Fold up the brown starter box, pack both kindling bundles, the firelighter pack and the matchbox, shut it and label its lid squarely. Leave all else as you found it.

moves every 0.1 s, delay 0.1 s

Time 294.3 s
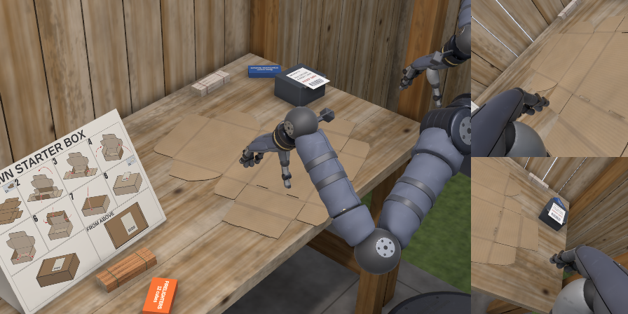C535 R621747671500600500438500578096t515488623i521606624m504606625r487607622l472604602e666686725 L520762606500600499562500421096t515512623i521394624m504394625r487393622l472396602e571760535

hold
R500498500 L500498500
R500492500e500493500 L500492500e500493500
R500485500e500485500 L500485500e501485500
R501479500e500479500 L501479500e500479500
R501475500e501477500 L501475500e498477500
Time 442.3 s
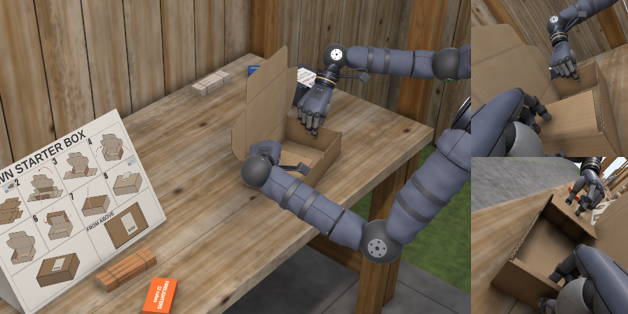C535 R554784679495600492447490416002t513531624i517549623m506546562r490542556l478542551e644739698 L525775627518589542488545411030t515484624i515422625m506456574r490460566l479461560e574763547

L500504502498504501500
L499503501i500501501
hold
L498502501499500500500t500498501i500502501
L499503503497502502500t500489500i500510500
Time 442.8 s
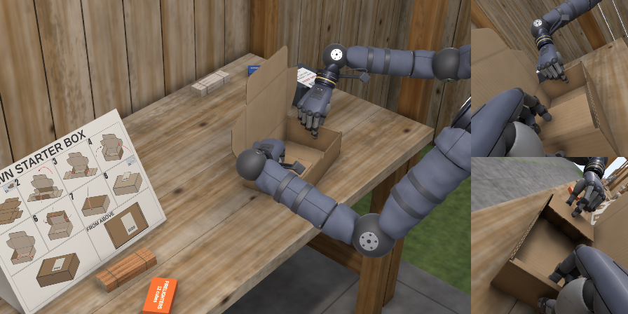C535 R554784679495600492447490416002t513531624i517549623m506546562r490542556l478542551e644739698 L526776628520590538477542412030t515484624i515422625m506456574r490460566l479461560e571761548

L500505505494505504500t500494499i500507499m500500499l500500499
L501505505493506505500t500491498i501511498m500500497r500500498l500500498
L502505505493506505500t500495499i501505499r500500497l500500497
L501505505492507506500t500492499i501505499
L499506505492507506500m500500499r500499498
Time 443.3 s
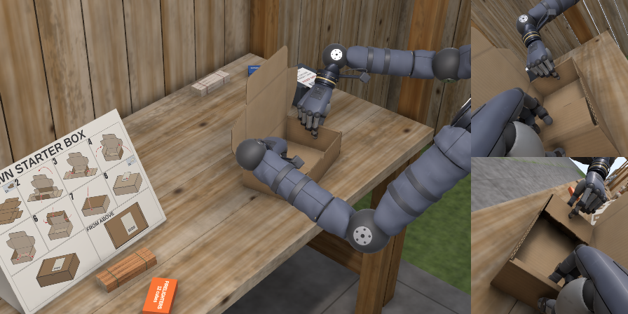C535 R554784679495600492447490416002t513531624i517549623m506546562r490542556l478542551e644739698 L527777628516595528467532411023t515480624i515429625m506456572r490460564l478461558e568759550

L499506505492506506500t500491499i500502500
L499506504491506506500
L498506504491505506500
L498506504491502506500
L498506503491500505500i501502500
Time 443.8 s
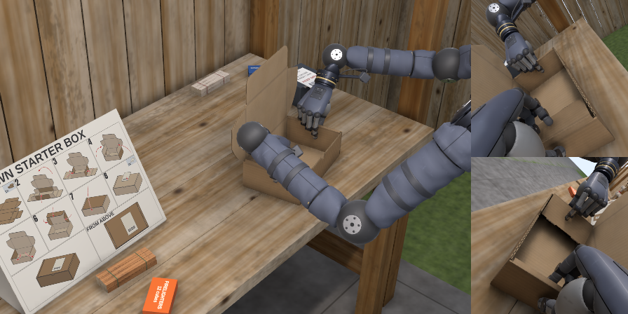C535 R554784679495600492447490416002t513531624i517549623m506546562r490542556l478542551e644739698 L526779629506599511454512412020t516478624i515431625m506456571r490459563l478461557e563755552

L498506503490499505500t499491499i501505500m500500499l501500499
L497506503490499505500t499490498i501506499r500500499
L497505503492500505500t499489498i500507499m500500498
L497503502500500500500t499487497i500507498
L496502499509500495500t499487497i500507498r500500499l500499499
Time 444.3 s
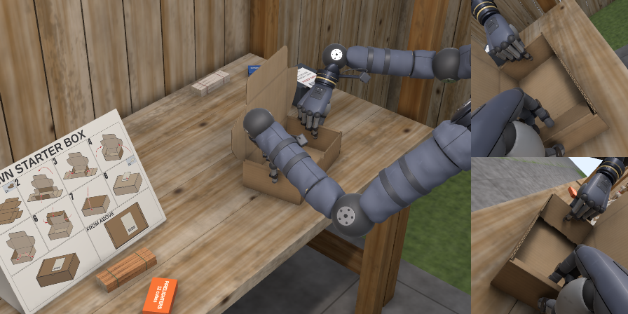C535 R554784679495600492447490416001t513531624i517549623m506546562r490542556l478542551e644739698 L525781628496600493453492412014t516475624i516435624m506456570r490459562l479461556e560752555

L495501498515499492500t500485496i501508498m500500499
L495500498517499491500t500486497i501509498m500500498r500499498l500499498e510509496
L496502498517500490500t499486497i501510498
L496506498516500490500t499486496i501511497m500499498r500499498l500500498
L496510500512499493500m500499498r500499497l500499498
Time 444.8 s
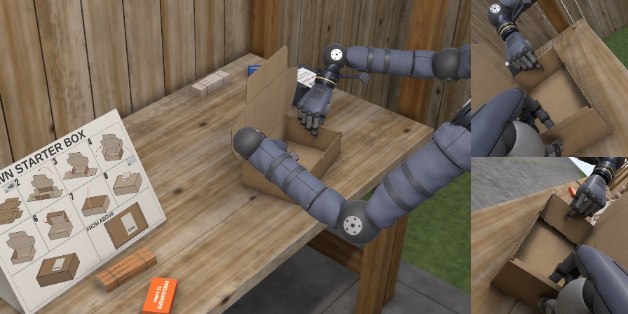C535 R554784679495600492447490416002t513531624i517549623m506546562r490542556l478542551e644739698 L525780627510598517454520414007t517470623i516438624m507456567r490459560l479459554e564756552

L498515501t499493499i501505499m500500497
L499517503t499498500i501501500m500500497r499499498l500499498
L500518504497500501500t499501501i500500501
L500519504494500502500t500501500i500499500m500501501
L499520503493500501500i499498500m500502505r500501501l501501502
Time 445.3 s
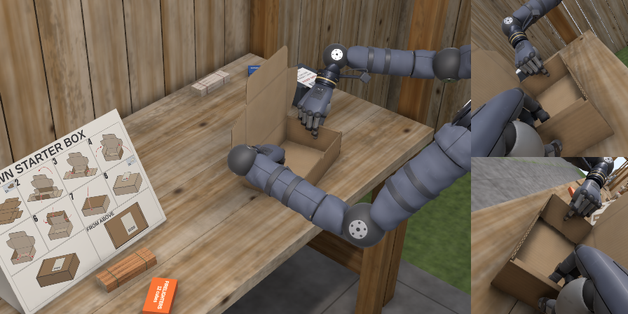C535 R555784679494599492447490416001t513532624i517549624m506546562r490542556l478542551e644739698 L524783627514595527455531416009t515470623i516438624m507454561r490457557l478458552e565757552

L499521502493499501500t500500501m500501507r500501503l501501503
L499521502493499501500i500498500m500501509r500501504l501501503
L500521502492499501500t500501500m499501510l500501503
L500521503492500501500i500499501m499501511r500501503l500501503
L500521503492500500500i500499501m499501512
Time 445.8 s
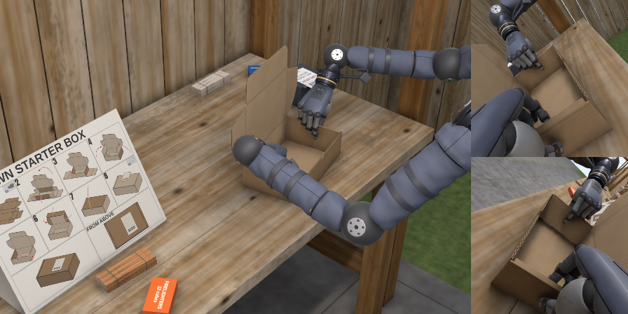C535 R555784679494599492447490416001t513532624i517549624m506546562r490542556l478542551e644739698 L524783627507598518454519413012t515472624i516435624m507456559r490458561l479460555e565756552

L500520502493500500500r500501503
Lt500501501i500498500m500500515r500501504l501501503
Lm500499517r500501504
Lm500498518l500500502
Lm499497518r500500503
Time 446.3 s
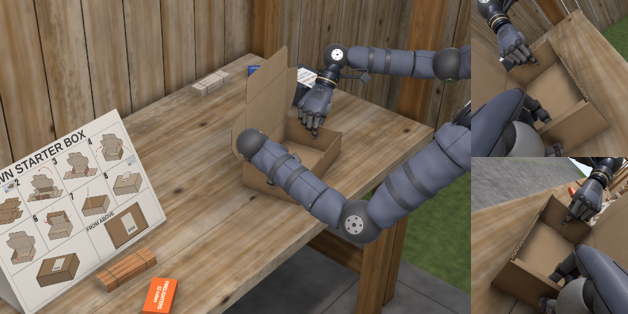C535 R555784679494599492447490416001t513532624i517549624m506546562r490542556l478542551e644739698 L524784628503599511453512412014t515474625i515433625m507458563r490460565l479461559e564756552

Lm499496518
L500519503496499498500m499496518r500499502
L501518503494500499500m499495518l501500500
L501514503495500499500m499494517
L500509502498500497500m499493517r500500499
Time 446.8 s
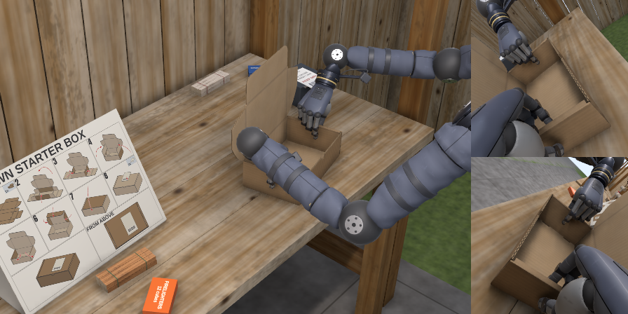C535 R555784679494600492447490416001t513532624i517549624m506546562r490542556l478542551e644739698 L524784627502600510453510412014t515474625i515432625m507459567r490460568l478461559e564755552

L499505500501500496500m499493517
L498502499503500496500m498495516r500500498
L496499499503500497500m499500505
L497499499i499501500m500502499
Lm500502497
